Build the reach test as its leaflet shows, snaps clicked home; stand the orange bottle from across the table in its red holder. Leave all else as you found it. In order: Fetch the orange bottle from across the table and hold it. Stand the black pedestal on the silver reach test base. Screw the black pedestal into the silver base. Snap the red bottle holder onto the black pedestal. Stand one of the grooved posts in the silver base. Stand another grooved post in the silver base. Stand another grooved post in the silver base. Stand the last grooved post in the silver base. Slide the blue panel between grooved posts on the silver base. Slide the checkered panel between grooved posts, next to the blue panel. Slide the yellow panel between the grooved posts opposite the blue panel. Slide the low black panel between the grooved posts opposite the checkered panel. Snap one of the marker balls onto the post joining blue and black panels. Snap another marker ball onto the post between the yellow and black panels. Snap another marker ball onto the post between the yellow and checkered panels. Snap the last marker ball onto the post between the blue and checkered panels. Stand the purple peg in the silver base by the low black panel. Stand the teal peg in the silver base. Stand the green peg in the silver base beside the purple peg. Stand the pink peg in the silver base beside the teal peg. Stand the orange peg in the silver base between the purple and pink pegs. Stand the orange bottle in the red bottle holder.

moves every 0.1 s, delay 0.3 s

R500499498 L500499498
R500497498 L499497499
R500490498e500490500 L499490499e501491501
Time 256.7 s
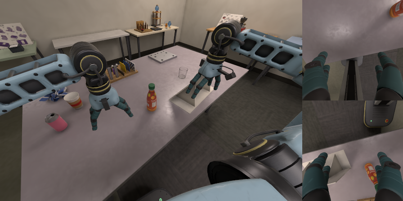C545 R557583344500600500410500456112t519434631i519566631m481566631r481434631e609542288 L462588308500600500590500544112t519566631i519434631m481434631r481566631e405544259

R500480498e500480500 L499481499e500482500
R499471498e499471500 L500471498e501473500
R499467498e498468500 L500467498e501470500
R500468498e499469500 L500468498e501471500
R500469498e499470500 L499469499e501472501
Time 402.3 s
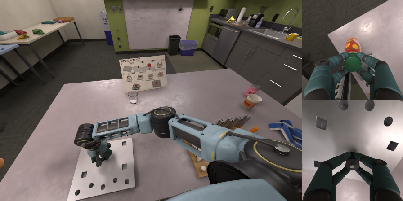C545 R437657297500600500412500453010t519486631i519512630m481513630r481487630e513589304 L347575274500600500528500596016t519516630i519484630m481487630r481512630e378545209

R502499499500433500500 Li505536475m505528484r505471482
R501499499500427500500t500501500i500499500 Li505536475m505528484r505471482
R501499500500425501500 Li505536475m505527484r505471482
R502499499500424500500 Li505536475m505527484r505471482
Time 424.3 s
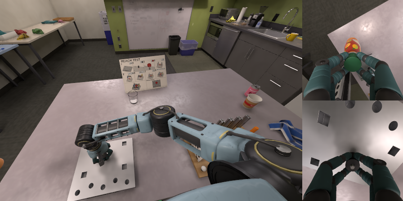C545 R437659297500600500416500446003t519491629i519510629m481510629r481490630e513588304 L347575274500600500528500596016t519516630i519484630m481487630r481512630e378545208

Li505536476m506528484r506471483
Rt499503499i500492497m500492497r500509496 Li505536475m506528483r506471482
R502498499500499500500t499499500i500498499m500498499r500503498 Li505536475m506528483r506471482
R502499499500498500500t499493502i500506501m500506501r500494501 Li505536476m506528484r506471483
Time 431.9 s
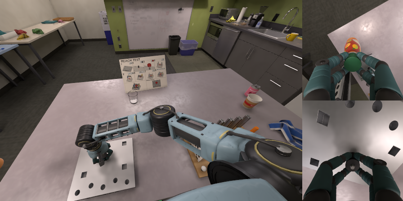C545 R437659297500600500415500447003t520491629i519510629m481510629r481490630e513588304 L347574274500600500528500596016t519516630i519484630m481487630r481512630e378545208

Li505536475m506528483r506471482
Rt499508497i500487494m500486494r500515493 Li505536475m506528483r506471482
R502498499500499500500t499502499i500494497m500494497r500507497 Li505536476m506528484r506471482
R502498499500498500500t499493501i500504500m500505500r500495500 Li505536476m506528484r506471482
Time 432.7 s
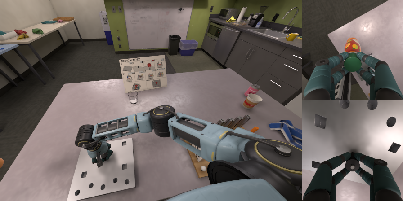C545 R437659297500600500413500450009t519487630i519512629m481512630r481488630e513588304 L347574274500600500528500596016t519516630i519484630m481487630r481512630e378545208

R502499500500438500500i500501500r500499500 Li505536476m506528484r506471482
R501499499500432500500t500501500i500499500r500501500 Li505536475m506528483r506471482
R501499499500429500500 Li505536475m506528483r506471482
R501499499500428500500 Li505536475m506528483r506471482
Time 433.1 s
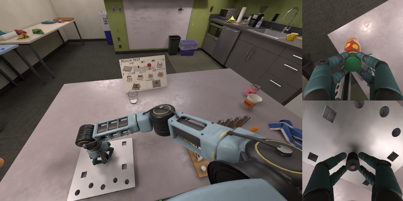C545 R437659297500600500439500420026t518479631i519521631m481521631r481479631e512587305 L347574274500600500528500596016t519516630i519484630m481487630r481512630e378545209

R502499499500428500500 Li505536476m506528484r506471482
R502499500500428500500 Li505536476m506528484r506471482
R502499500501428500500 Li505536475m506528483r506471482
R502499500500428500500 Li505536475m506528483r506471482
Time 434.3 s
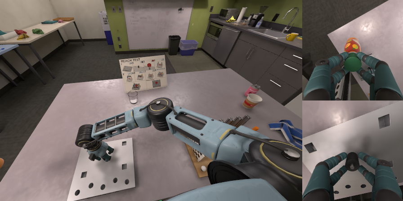C545 R437659297500600500600500506024t518480631i519520631m481521631r481480631e510580306 L347574274500600500528500596016t519516630i519484630m481487630r481512630e378545208

R502498499501428500500 Li505536475m506528483r506471482
R501499499500436500500 Li505536475m506528483r506471482
R502499499500456500500 Li505536475m506528483r506471482
Li505536476m506528484r506471482
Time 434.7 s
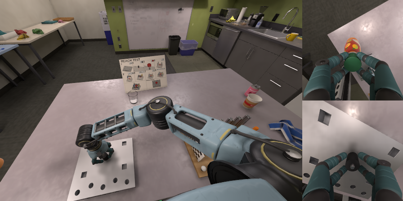C545 R437659297500600500575500567024t518480631i519520631m481521631r481480631e510579307 L347574274500600500528500596016t519516630i519484630m481487630r481512630e378545208

R502499500 Li505536476m506528484r506471482
Li505536475m506528483r506471482
Li505536475m506528483r506471482
Li505536476m506528484r506471482
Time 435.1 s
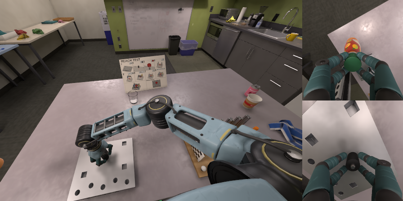C545 R437659297500600500536500593024t518480631i519520631m481521631r481480631e510578307 L347574274500600500528500596016t519516630i519484630m481487630r481512630e378545209

Rt500505500i500495500m500495500r500505500 Li505536476m506528484r506471482
R502499499500502500500 Li505536475m506528483r506471482
R502499499500511500500t500505500i500495500m500495500r500505500 Li505536475m506528483r506471482
R502499499500530500500t500505500i500495500m500495500r500505500 Li505536476m506528484r506471482
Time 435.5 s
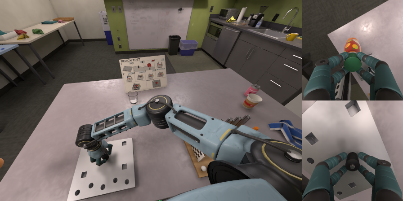C545 R437659297500600500535500594022t518481631i519519631m481520631r481481631e510578307 L347574274500600500528500596016t519516630i519484630m481487630r481512630e378545208

R501499500500549501500t500504500i500495500m500495500r500505500 Li505536476m506528484r506471482
R502499500500562501500t500502499i500497499m500497499r500503499 Li505536475m506528483r506471482
R502499500500568501500t500506497i500491496m500491496r500509496 Li505536475m506528483r506471482
R502499499500571500500t500510495i500485493m500484493r500515493 Li505536476m506528484r506471482
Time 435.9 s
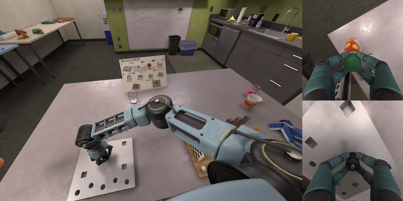C545 R437659297500600500550500587012t518486631i519514631m481514631r481486631e510578307 L347574274500600500528500596016t519516630i519484630m481487630r481512630e378545208

R502499499500572500500t500511495i500484492m500484492r500516492 Li505536476m506528484r506471482
R501499499500572500500 Li505536475m506528483r506471482
R501498499500572500500 Li505536475m506528483r506471482
R501498499500572500500 Li505536476m506528484r506471482
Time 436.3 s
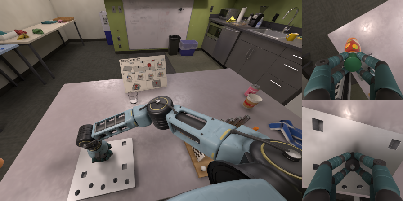C545 R437659297500600500594500533005t519489630i519510630m481511630r481489630e510580307 L347574274500600500528500596016t519516630i519484630m481487630r481512630e378545208

R501498499500572500500 Li505536476m506528484r506471482
R501498499500572500500 Li505536476m506528484r506471483
R502498499500572501500 Li505536475m506528483r506471482
R502498500500572501500e502510497 Li505536475m506528483r506471482
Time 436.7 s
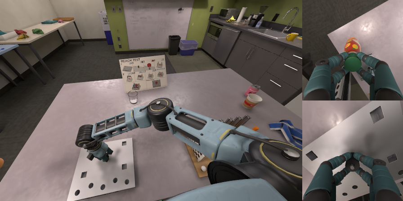C545 R437659297500600500591500458003t519490629i519510630m481511630r481489630e510581306 L347574274500600500528500596016t519516630i519484630m481487630r481512630e378545208

R502498500500572500500 Li505536476m506528484r506471482
R502498500500572500500t499506498i500490496m500489496r500511496 Li505536476m506528484r506471482
R502498499500572500500t499507497i500489495m500488495r500511495 Li505536476m506528484r506471483
R502498499500573500500t499508497i500488494m500486494r500512494 Li505536475m506528483r506471482
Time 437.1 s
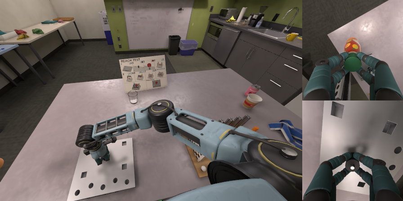C545 R437659297500600500528500404002t519491629i519509629m481510629r481491629e512584306 L347575274500600500528500596016t519516630i519484630m481487630r481512630e378545208

R502499499500484500500 Li505536475m506528483r506471482
Rt500508497i500490495r500513494 Li505536476m506528484r506471482
Ri500491495 Li505536476m506528484r506471482
R501499499500476500500m500484493 Li505536476m506528484r506471483
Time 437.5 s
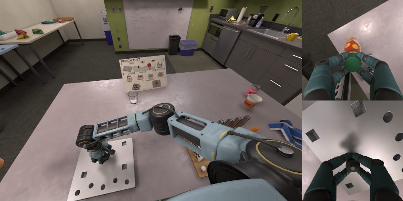C545 R437659297500600500467500406000t519492629i519504628m481513631r481491629e512586305 L347574274500600500528500596016t519516630i519484630m481487630r481512630e378545208

Ri500488494 Li505536475m506528483r506471482
Rr500517493 Li505536475m506528483r506471482
Rt498504498i500490495m500489495r500515494 Li505536476m506528484r506471482
Rt498503499i500491496m500491496r500514495 Li505536476m506528484r506471482
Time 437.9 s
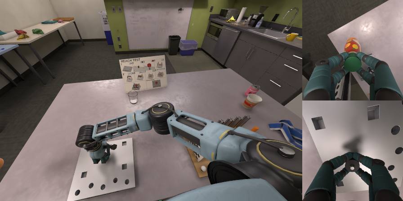C545 R437659297500600500505500400000t520495628i519507629m481508630r481488630e512585305 L347575274500600500528500596016t519516630i519484630m481487630r481512630e378545208

Rt499500500i500494498m500494497r500510496 Li505536476m506528484r506471483
R502498500t499483504i500512503m500512502r500492501 Li505536475m506528483r506471482
R502497500t499462504i500536504m500535503r500469502 Li505536475m506528483r506471482
Rt499460503i500545502m500542501r500460501 Li505536476m506528484r506471482
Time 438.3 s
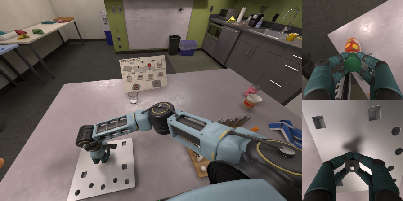C545 R437659297500600500505500400000t520494629i519507629m481509630r481488631e512585305 L347575274500600500528500596016t519516630i519484630m481487630r481512630e378545209

R501494499t499470499i500537499m500534499r500467499 Li505536476m506528484r506471482
R501486499t499485498i500519498m500518498 Li505536476m506528484r506471483
R505476501i500507498 Li505536476m506528484r506471483
R512465504500501500500 Li505536475m506528483r506471482
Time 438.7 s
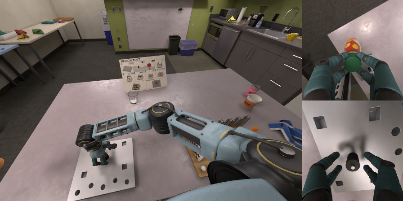C545 R437659297500600500506500400068t519457633i519541633m481542633r481459633e512585305 L347575274500600500528500596016t519516630i519484630m481487630r481512630e378545208

R524460509500502500500 Li505536475m506528483r506471482
R540460516500504500500 Li505536476m506528484r506471482
R554465522500506500500 Li505536476m506528484r506471482
R565473526500507500500 Li505536476m506528484r506471483
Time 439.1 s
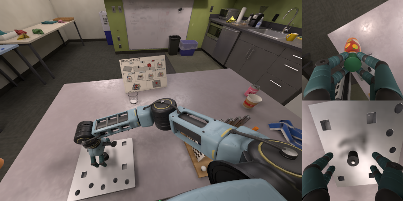C545 R440650298500600500505500400090t518447631i519553631m481553631r481447631e515581310 L347575274500600500528500596016t519516630i519484630m481487630r481512630e378545209

R570479528500508499500 Li505536476m506528484r506471483
R573485527499508499500 Li505536475m506528483r506471482
R575489526499508499500 Li505536475m506528483r506471482
R576492525499508499500 Li505536476m506528484r506471482
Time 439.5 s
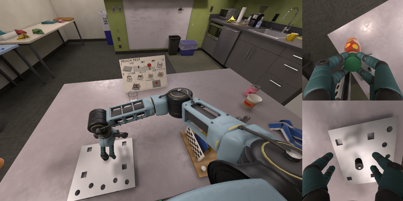C545 R454641304499600501500501400090t518447631i519553631m481553631r481447631e527578317 L347575274500600500528500596016t519516630i519484630m481487630r481512630e378545208

R577493524499508499500 Li505536476m506528484r506471482
R577494522499508499500 Li505536476m506528484r506471483
R578495521500508499500 Li505536476m506528484r506471483
R578495519500508499500 Li505536475m506528483r506471482
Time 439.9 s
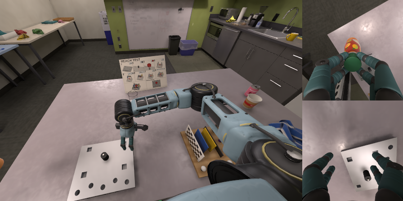C545 R479638314499600500490500400090t518447631i519553631m481553631r481447631e556575323 L347575274500600500528500596016t519516630i519484630m481487630r481512630e378545208

R578496518500508498500 Li505536476m506528484r506471482
R578495516499508499500 Li505536476m506528484r506471482
R579495515499508499500 Li505536476m506528484r506471483
R580495514500508499500 Li505536476m506528484r506471483
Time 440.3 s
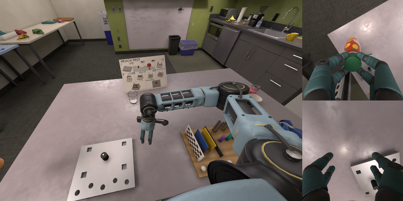C545 R499636320498600500483500401090t518447631i519553631m481553631r481447631e573572320 L346575274500600500528500596016t519516630i519484630m481487630r481512630e378545208

R580495512500508499500 Li505536475m506528483r506471482
R580496510500508499500 Li505536476m506528484r506471482
R580495509500508499500 Li505536476m506528484r506471482
R579495507500509499500 Li505536476m506528484r506471483
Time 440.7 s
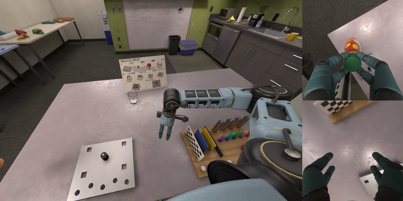C545 R525634325499600500474500404090t518447631i519553631m481553631r481447631e599566305 L346575274500600500528500596016t519516630i519484630m481487630r481512630e377545208

R579495506500509499500 Li505536476m506528484r506471483
R580495504500508499500e526483445 Li505536475m506528483r506471482
R580495503500508499500 Li505536476m506528484r506471482
R579495501500508499500 Li505536476m506528484r506471482
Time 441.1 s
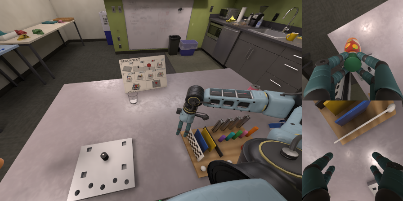C545 R546633328499600500466500406090t518447631i519553631m481553631r481447631e609561292 L346575274500600500528500596016t519516630i519484630m481487630r481512630e377545209

R579495499500508500500 Li505536476m506528484r506471483
R579495498500508499500 Li505536476m506528484r506471483
R579495497500508500500e505491460 Li505536475m506528483r506471482
R579495495500508499500e503493464 Li505536476m506528484r506471482
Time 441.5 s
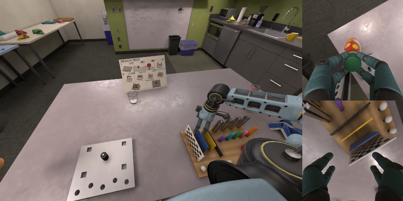C545 R570632329499600500458500409090t518447631i519553631m481553631r481447631e617555275 L346574274500600500528500596016t519516630i519484630m481487630r481512630e377545209

R579495494500508499500e502496468 Li505536476m506528484r506471482
R579495492500508499500 Li505536476m506528484r506471483
R579497490500509499500 Li505536476m506528484r506471483
R578498489500509499500 Li505536475m506528483r506471482
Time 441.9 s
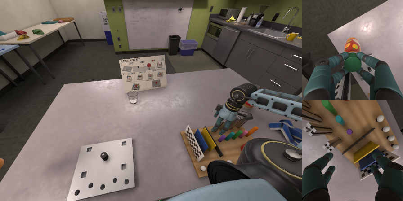C545 R594630329499600500451500413090t518447631i519553631m481553631r481447631e619551262 L346574274500600500528500596016t519516630i519484630m481487630r481512630e377545209

R577501488500508499500e500502491 Li505536476m506528484r506471482
R575505487500508499500e500504495 Li505536476m506528484r506471482
R568511488500507499500e500507499 Li505536476m506528484r506471483
R556519489500506499500 Li505536476m506528484r506471483
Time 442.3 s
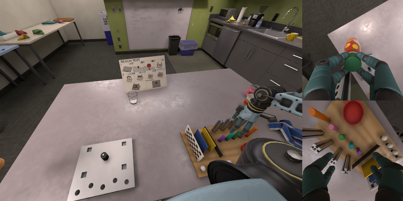C545 R617630327499600500443499418090t518447631i519553631m481553631r481447631e619551254 L346575274500600500528500596016t519516630i519484630m481487630r481512630e377545209

R540523492 Li505536475m506528483r506471482
R524523495 Li505536476m506528484r506471482
R511519497 Li505536476m506528484r506471482
R504514498 Li505536476m506528484r506471483
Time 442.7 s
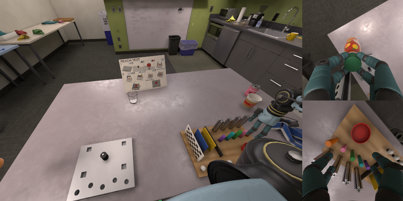C545 R637633323499600500437499422090t518447631i519553631m481553631r481447631e619552253 L346574274500600500528500596016t519516630i519484630m481487630r481512630e377545209

R501508499 Li505536476m506528484r506471483
Li505536475m506528483r506471482
Li505536476m506528484r506471482
Li505536476m506528484r506471482
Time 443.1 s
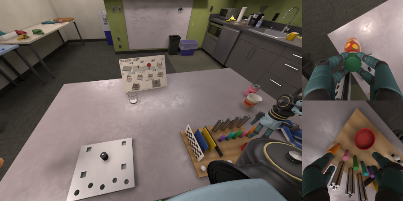C545 R642638322500600500437499423090t518447631i519553631m481553631r481447631e619553256 L346574274500600500528500596016t519516630i519484630m481487630r481512630e377545209

Li505536476m506528484r506471483
Li505536476m506528484r506471483
Li505536475m506528483r506471482
Li505536476m506528484r506471482
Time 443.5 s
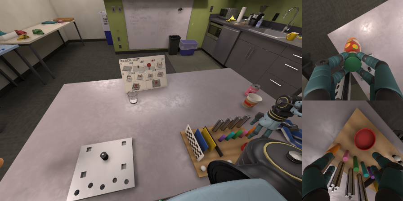C545 R642639322500600500437500423090t518447631i519553631m481553631r481447631e619553256 L346574274500600500528500596016t519516630i519484630m481487630r481512630e377545209

R500500499 Li505536476m506528484r506471482
R499501499 Li505536476m506528484r506471483
Li505536476m506528484r506471483
Li505536475m506528483r506471482
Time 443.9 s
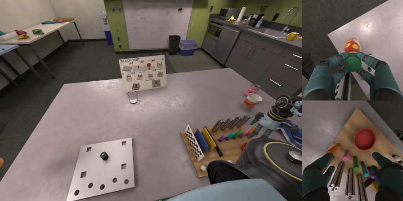C545 R641639322500600500437500423090t518447631i519553631m481553631r481447631e619553256 L346574274500600500528500596016t519516630i519484630m481487630r481512630e377545209

Li505536476m506528484r506471482
Li505536476m506528484r506471482
Li505536476m506528484r506471483
Li505536476m506528484r506471483
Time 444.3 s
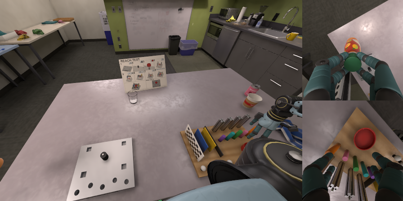C545 R641639322500600500437500423090t518447631i519553631m481553631r481447631e619553256 L346574274500600500528500596016t519516630i519484630m481487630r481512630e377545209

R501500498 Li505536475m506528483r506471482
R501500491500501500500 Li505536476m506528484r506471482
R502500482500502500500 Li505536476m506528484r506471482
R504499470500503500500 Li505536476m506528484r506471483
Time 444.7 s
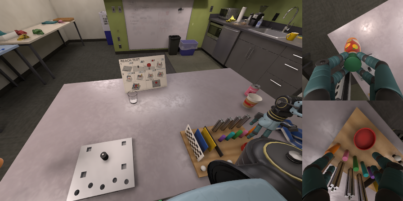C545 R641639322500600500437500423090t518447631i519553631m481553631r481447631e619553256 L346574274500600500528500596016t519516630i519484630m481487630r481512630e377545209

R506501460500503501500e497496468 Li505536476m506528484r506471483
R505513460500503501500 Li505536476m506528483r506471482
R504528467 Li505536476m506528483r506471482
R502542478500502500500 Li505536476m506528484r506471483
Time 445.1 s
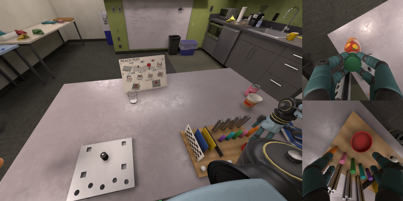C545 R642639315500600500435500424090t518447631i519553631m481553631r481447631e619552250 L346574274500600500528500596016t519516630i519484630m481487630r481512630e377545209

R502549489500501500500 Li505536476m506528484r506471483
R501546495e503517515 Li505536476m506528484r506471482
R501540497e503516514 Li505536476m506528483r506471482
R501530498e500514510 Li505536476m506528483r506471482
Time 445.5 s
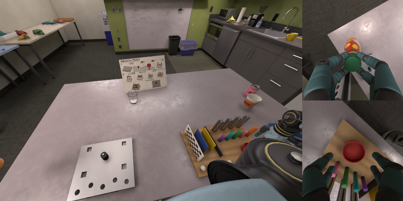C545 R643650308500600500433500426090t518447631i519553631m481553631r481447631e619554248 L346574274500600500528500596016t519516630i519484630m481487630r481512630e377545210

R501521498 Li505536476m506528484r506471483
R501512499 Li505536476m506528484r506471483
Li505536476m506528484r506471482
R500502500 Li505536476m506528483r506471482
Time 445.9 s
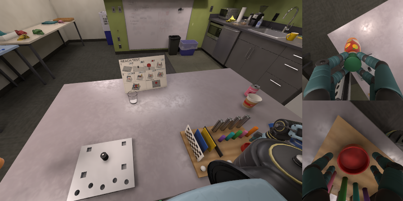C545 R643661307499600500433499426090t518447631i519553631m481553631r481447631e619558251 L346574274500600500528500596016t519516630i519484630m481487630r481512630e377545209

R500501499 Li505536476m506528483r506471482
Li505536476m506528484r506471483
Li505536476m506528484r506471483
Rt500504500i500495500m500496500r500505500 Li505536476m506528484r506471482
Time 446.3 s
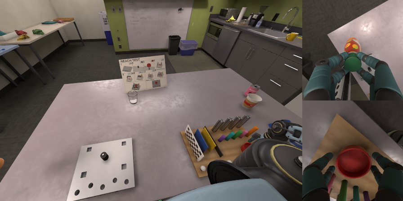C545 R643663307500600500433500426090t518447631i519553631m481553631r481447631e619560252 L346574274500600500528500596016t519516630i519484630m481487630r481512630e377545209

Rt500511500i500487500m500489500r500512500 Li505536476m506528483r506471482
Rt500511500i500487500m500489500r500512500 Li505536476m506528483r506471482
Rt500511500i500489500m500489500r500511500 Li505536476m506528484r506471483
Rt500504500i500499500m500501500r500500499 Li505536476m506528484r506471483
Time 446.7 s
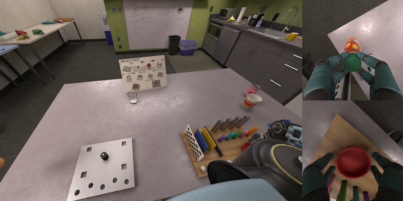C545 R643663307500600500433500426085t518450631i519551631m481551631r481449631e619560252 L346574274500600500528500596016t519516630i519484630m481487630r481512630e377545209

Rt500507500i500487500m500488500r500513500 Li505536476m506528483r506471482
Rt500516498i500472496m500473497r500528497 Li505536476m506528483r506471482
Rt500525495i500459490m500459491r500540491 Li505536476m506528484r506471482
R501499499m500461491 Li505536476m506528484r506471483
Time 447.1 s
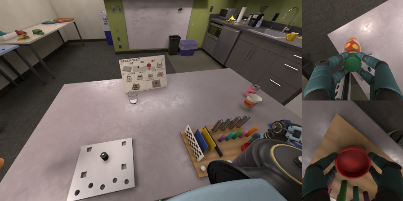C545 R643663307500600500433500426069t518458631i519543631m481545631r481456631e619560252 L346574274500600500528500596016t519516630i519484630m481487630r481512630e377545209

R500491499t500523496m500461491 Li505536476m506528484r506471483
R499481500 Li505536476m506528483r506471482
R496468502 Li505536476m506528483r506471482
R492457504 Li505536476m506528483r506471482
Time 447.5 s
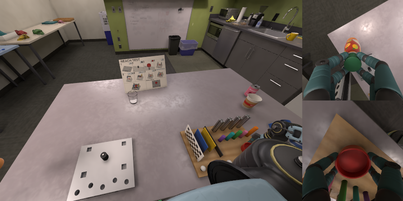C545 R643662307500600500433500426065t519461631i519541631m481543631r481459631e619560252 L346574274500600500528500596016t519516630i519484630m481487630r481512630e377545209

R480450509500499500500e497479484 Li505536476m506528484r506471483
R467448515e497480488 Li505536476m506528484r506471483
R453453522500498500500e498485495 Li505536476m506528483r506471482
R444462525500498501500 Li505536476m506528483r506471482
